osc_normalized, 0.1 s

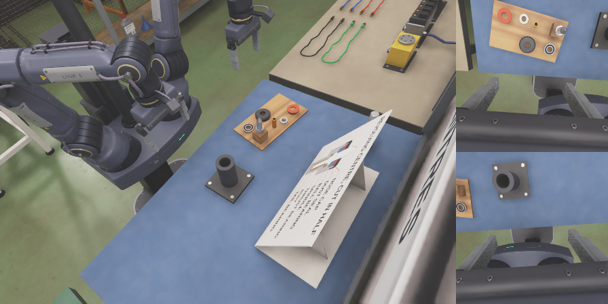R 371 -76 291, 0 5 -100, 0 -100 -5, 110. L 358 288 281, 3 -1 -100, -1 -100 1, 100. Base. Camera 850 -328 832, -45 41 -79, 79 60 -14

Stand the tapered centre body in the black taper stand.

[0.014, -0.007, -0.002, 0.102, -0.004, 0.000, -0.93, 0.124, 0.035, -0.049, -0.012, -0.065, -0.029, -0.77, 0.000, 0.000, 0.000]
